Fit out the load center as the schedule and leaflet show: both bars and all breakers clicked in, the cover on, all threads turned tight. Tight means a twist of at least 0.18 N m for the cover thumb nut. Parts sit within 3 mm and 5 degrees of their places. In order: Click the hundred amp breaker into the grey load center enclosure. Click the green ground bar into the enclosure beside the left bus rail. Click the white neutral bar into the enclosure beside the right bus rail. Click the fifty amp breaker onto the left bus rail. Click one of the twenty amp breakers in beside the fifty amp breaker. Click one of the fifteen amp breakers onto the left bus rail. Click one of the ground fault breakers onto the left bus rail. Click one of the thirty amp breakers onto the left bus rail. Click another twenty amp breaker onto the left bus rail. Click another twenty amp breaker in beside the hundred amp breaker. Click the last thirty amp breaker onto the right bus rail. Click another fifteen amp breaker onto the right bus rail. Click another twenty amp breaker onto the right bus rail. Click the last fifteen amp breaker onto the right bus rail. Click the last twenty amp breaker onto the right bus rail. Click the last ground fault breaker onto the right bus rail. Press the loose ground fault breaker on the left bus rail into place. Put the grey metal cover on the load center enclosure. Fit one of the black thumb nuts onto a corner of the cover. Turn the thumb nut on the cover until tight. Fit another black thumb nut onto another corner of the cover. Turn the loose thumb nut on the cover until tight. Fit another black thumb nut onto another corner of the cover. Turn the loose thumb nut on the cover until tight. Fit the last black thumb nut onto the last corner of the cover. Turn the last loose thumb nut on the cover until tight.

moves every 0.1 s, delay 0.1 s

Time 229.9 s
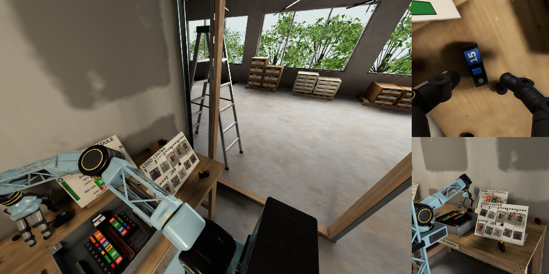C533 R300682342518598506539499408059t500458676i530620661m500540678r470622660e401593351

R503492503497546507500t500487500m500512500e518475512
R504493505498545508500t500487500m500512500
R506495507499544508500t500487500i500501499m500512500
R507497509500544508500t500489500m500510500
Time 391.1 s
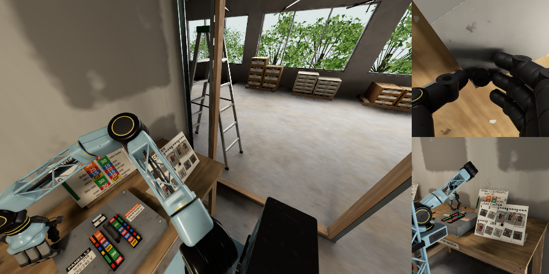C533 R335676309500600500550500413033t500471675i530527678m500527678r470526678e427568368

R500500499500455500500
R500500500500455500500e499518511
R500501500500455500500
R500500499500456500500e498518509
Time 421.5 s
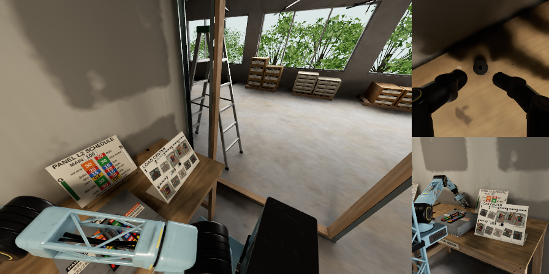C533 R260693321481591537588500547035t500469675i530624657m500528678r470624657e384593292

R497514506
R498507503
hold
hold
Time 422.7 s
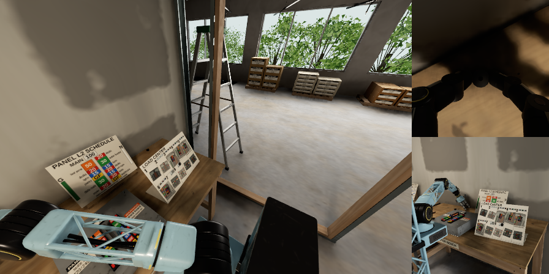C533 R259699324480591537588500547021t500477676i530624657m500521679r470624657e382599294

Rt500520492i500502498m500469485r500502499
Rm500471486
hold
Rr500501499
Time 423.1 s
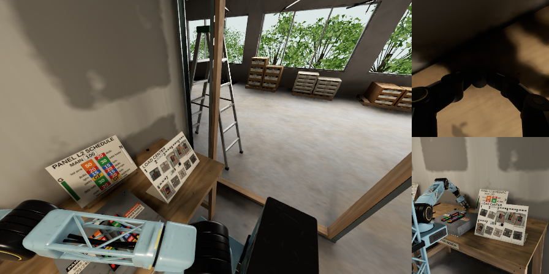C533 R259699324480591537588500547017t500477675i530623658m500518677r470625656e382599294

Rr500502498
hold
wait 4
R507492504
R515485509
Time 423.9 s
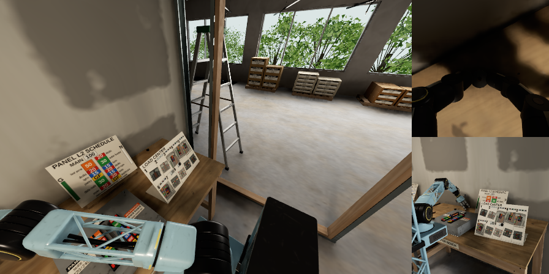C533 R259699324480591537588500547017t500477675i530626656m500518677r470626655e382599294

R528484517
R538491522
R536499521e516460511
R526503515e510477506
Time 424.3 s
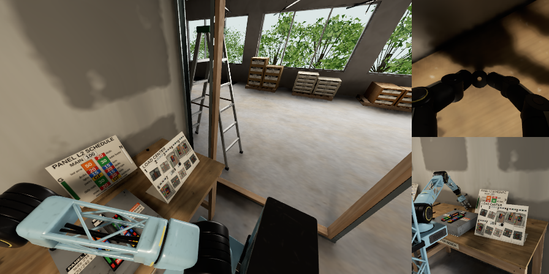C533 R271694331480590537588500547017t500477675i530626655m500518677r470626655e387583295

R513508508e504493499
R504510502e500502493
R501510500e497506494
R500509501
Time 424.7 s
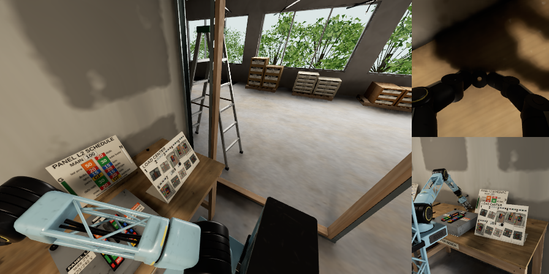C533 R276697334480591537588500547017t500477675i530626655m500518677r470626655e390577296

R500506501
hold
hold
R500501500t500513495m500481492r500501499
R500500500t500503499m500495498r500501500
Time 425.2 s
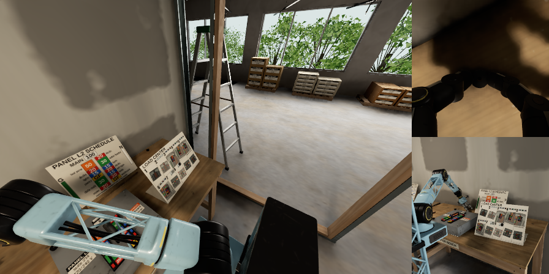C533 R275699334480591537588500547017t500478675i530626655m500518677r470626655e389579295

R500499500t500499500m500501500
hold
Rt500499500r500503497
Rt500499500m500500499
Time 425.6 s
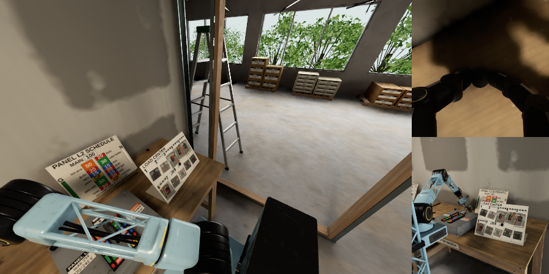C533 R276699334480591537588500547021t500476675i530626655m500521678r470622659e389579295

Rt500496500m500503500
Rt500491500m500509500r500504497
Rt500489500i500499501m500511500
Rt500493500m500508500r500502498
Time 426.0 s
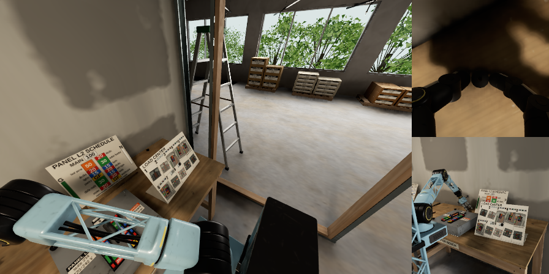C533 R275699334480591537588500547028t500472675i530626655m500524678r470623658e389579295

R500499500t500497500
R500498500
hold
hold
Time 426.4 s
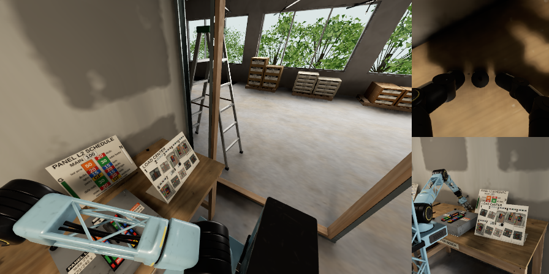C533 R275699334480591537588500547042t500466676i530625656m500531678r470625656e389579295

hold
R504486494
R507470488
R510454482
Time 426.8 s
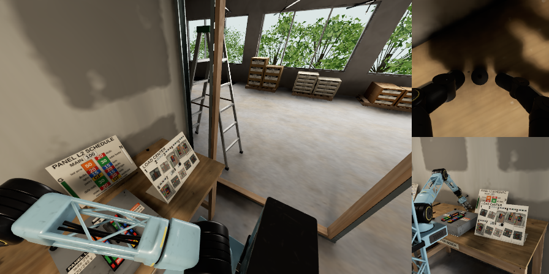C533 R277695332480591537588500547042t500466676i530625656m500531678r470625656e390577294

R512450480
R512447479
R512447479e521467493
R510454481
